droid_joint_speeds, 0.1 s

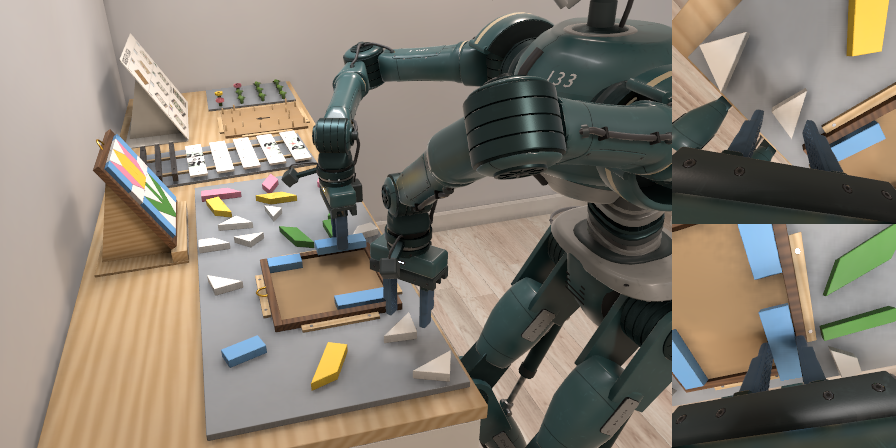R joints 83 46 -96 113 -99 82 68, 407 -173 63, -1 -1 -100, 0 -100 1, 30. L joints 110 22 -129 118 -86 54 130, 355 83 57, 0 -1 -100, 65 -76 1, 50. Torso joints 374. Base. Camera 604 845 645, -16 -87 -47, -98 21 -6

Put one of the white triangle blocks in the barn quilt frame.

[0.00, 0.00, 0.00, 0.00, 0.00, 0.00, 0.00, 0.99, 0.00, 0.00, 0.00, 0.00, 0.00, 0.00, 0.00, 0.54, 0.000, 0.000, 0.000, 0.00]
